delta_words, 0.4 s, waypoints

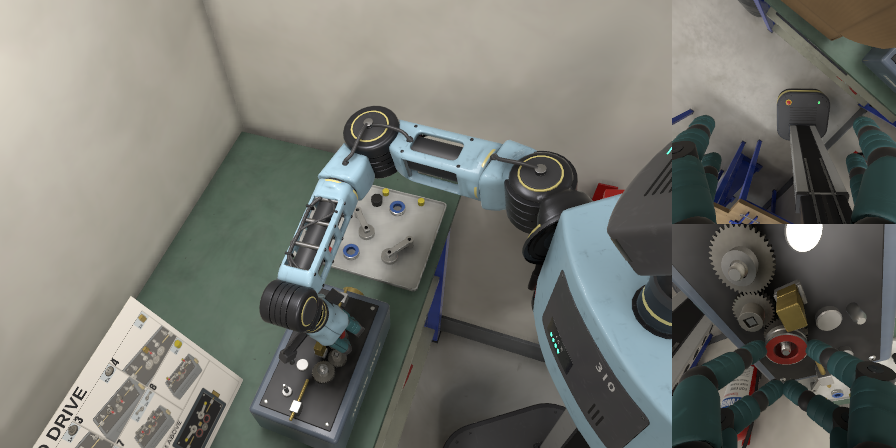R -88 979 457, 27 93 27, -71 0 71, 31, tips 18 -21 131, 19 26 132, -19 6 126, -19 -7 127. L 28 761 54, 0 100 0, -26 0 97, 112, tips 19 66 131, 19 -66 131, -19 -66 131, -19 66 131. Base. Camera 1978, -8 82 57, 100 10 0

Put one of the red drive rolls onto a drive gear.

R down 10 tipaway 0 close 15t500511497i500480493m500498499r500502499 L right 0 tipaway 0 B500500501
